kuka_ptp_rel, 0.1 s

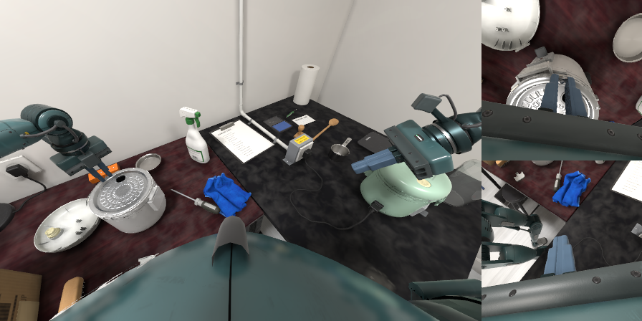R joints 85 97 -82 122 -49 68 -62, 336 -287 296, 11 70 -71, 99 -17 -1, 0. L joints 70 72 -75 96 -97 87 79, 442 422 165, 0 2 -100, 83 -56 -1, 12. Torso joints 402. Base. Head -2 47. Camera 109 -4 579, 68 -3 -74, -4 -100 0

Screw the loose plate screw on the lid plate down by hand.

R: PTP_REL {A1 -0.07, A2 0.01, A3 -0.10, A4 -0.03, A5 -0.02, A6 -0.09, A7 -0.13}
R: GRIP(3.1)
L: PTP_REL {A1 2.04, A2 0.07, A3 -2.66, A4 0.15, A5 0.28, A6 -0.69, A7 12.20}
